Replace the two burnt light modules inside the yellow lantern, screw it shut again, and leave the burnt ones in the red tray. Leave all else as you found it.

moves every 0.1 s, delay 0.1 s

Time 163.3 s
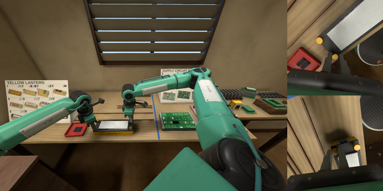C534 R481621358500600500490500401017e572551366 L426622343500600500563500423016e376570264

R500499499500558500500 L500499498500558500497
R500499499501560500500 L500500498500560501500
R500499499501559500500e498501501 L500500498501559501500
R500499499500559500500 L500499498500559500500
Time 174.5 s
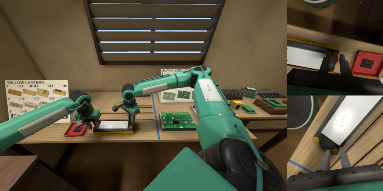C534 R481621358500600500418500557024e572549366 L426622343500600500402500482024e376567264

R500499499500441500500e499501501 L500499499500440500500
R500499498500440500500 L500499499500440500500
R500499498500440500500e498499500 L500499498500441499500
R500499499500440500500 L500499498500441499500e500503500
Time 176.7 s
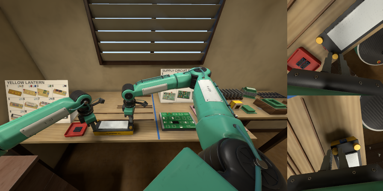C534 R481621358500600499492499400016e572550366 L426622343500600500565500424016e376569264

R500499499501525500500 L500499499501525500500
R500499499500547500500 L500499499500547500500
R500499499500558500500e498499500 L500499498500558500500
R500499499501560500500 L500499498500560500500
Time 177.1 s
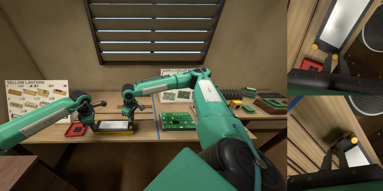C534 R481621359500600499448499415016e572551366 L426622343500600500524500403016e376569264

R500499499501560500500 L500499498500560500500
R500499499500559500500e498499501 L500499498500560501500
R500499499500559500500 L500499498500559501500
R500499498501560500500e497496500 L500499498500559500500
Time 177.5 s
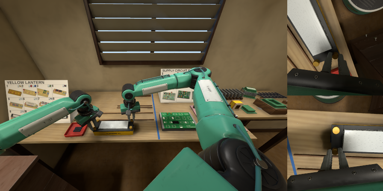C534 R481621358500600499401500488016e572551366 L426622342500600500439500421016e376568264

R500499498501560500500 L500499499500560500500
R500499498500560500500 L500499498500560500500
R500499498500560500500e499500501 L500499498501560500500
R500499498500559500500 L500499498501559500500
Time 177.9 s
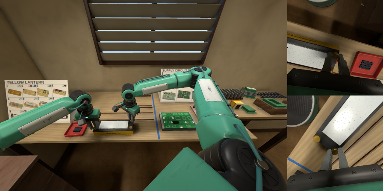C534 R481621358500600500429500570016e572550366 L426621343500600500400500499016e376566264

R500499498500559500500e497497500 L499499498500559500500
R500499498500559500500 L499499499500559501500
R500499499500560500500 L499499499500560501500
R500499499500560500500e499500501 L499499499500560501500
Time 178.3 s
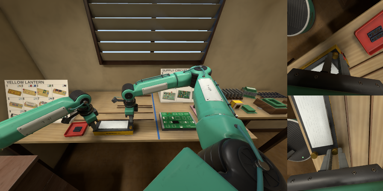C534 R481620358500600500510500599016e572548366 L426621343500600500436500577016e376565264

R500499499501560500500 L499499499500560500500
R500499499501560500500e497496500 L499499499500560500500
R500499499500560500500 L499499499501559500500
R500499499500559500500 L499499499501559501500
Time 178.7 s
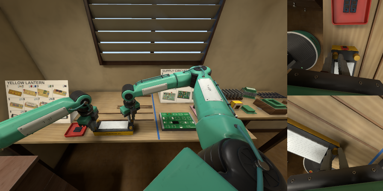C534 R481621358500600500584500554016e571548366 L426622343500600500521500598016e376565264

R500499499500560500500e499498500 L499499499501560501500
R500499499501560500500 L500499498500560501500
R500499499501560500500 L500499498500560500500
R500499499500560500500e500500501 L500500498500560500500
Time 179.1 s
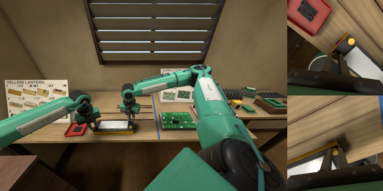C534 R481621358500600500595500468017e571547366 L426621343500600500589500545017e376564264

R500499499500560501500 L500500499500560501500
R500499498501556500510e497496500 L500500499500556501510
R500499499501535500508 L500499499500535500508
L500499498500513500500
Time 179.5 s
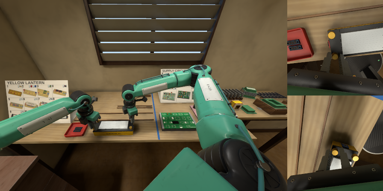C534 R481621358500600500541500409027e571547366 L426622343500600500594500465027e376564264

R500499499500502500500
R500499498500499500500 L500499499500499500500
R500496498500491500500 L500497499500491500500
R500493498500480500500 L500494499500481500500
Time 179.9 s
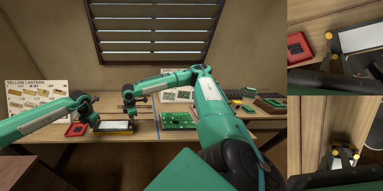C534 R481621358500600500538500408025e571547366 L426622343500600500593500462025e376564264

R500490498500465500500 L500489500501466500500
R500488496500452500500e500498500 L500487502501453500500
R500489490500445500500e498496500 L500489507500445499500
R500492485500443500500e496496500 L500492512500443499500
